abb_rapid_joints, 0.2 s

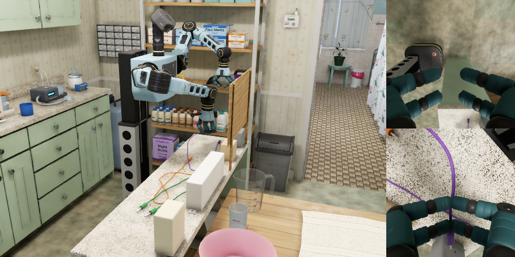R joints 102 52 -115 121 -90 76 117, 387 -186 933, -4 -3 -100, -64 77 0, 0, tips 19 -4 108, 19 7 108, -19 6 108, -19 -6 108. L joints 11 131 -12 133 -58 65 27, 328 339 1055, 0 0 -100, 100 0 0, 22, tips 19 19 109, 19 -19 109, -19 -19 109, -19 19 109. Torso joints 726. Base. Camera 905 -1812 1563, -32 89 -33, 94 34 1
T_ROB_R: MoveAbsJ [102.3,52.4,-114.9,121.3,-90.0,75.6,117.0], vmax, fine, tool0;
T_ROB_R: g_MoveTo 0.0;
T_ROB_R: Set_thumb [18.6,-4.2,108.3];
T_ROB_R: Set_index [18.6,6.6,108.4];
T_ROB_R: Set_middle [-18.6,5.8,107.7];
T_ROB_R: Set_ring [-18.6,-6.3,107.7];
T_ROB_L: MoveAbsJ [11.0,130.7,-12.4,133.2,-57.6,65.1,27.0], vmax, fine, tool0;
T_ROB_L: g_MoveTo 21.7;
T_ROB_L: Set_thumb [18.6,18.9,108.8];
T_ROB_L: Set_index [18.6,-19.0,108.9];
T_ROB_L: Set_middle [-18.6,-19.0,108.9];
T_ROB_L: Set_ring [-18.6,18.8,108.9];
Set_torso [725.9];
Set_base [0.0,0.0,0.0];

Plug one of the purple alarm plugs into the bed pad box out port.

T_ROB_R: MoveAbsJ [103.9,56.9,-117.2,119.1,-87.2,76.7,130.5], vmax, fine, tool0;
T_ROB_R: g_MoveTo 0.3;
T_ROB_R: Set_thumb [18.6,9.8,95.4];
T_ROB_R: Set_index [18.6,-13.3,87.4];
T_ROB_R: Set_middle [-18.6,-12.1,89.6];
T_ROB_R: Set_ring [-18.6,12.7,88.7];
T_ROB_L: MoveAbsJ [11.1,130.7,-12.3,133.2,-57.4,65.3,27.0], vmax, fine, tool0;
T_ROB_L: g_MoveTo 21.5;
T_ROB_L: Set_thumb [18.6,19.0,108.9];
T_ROB_L: Set_index [18.6,-18.7,109.4];
T_ROB_L: Set_middle [-18.6,-18.6,109.4];
T_ROB_L: Set_ring [-18.6,19.4,109.4];
Set_torso [724.8];
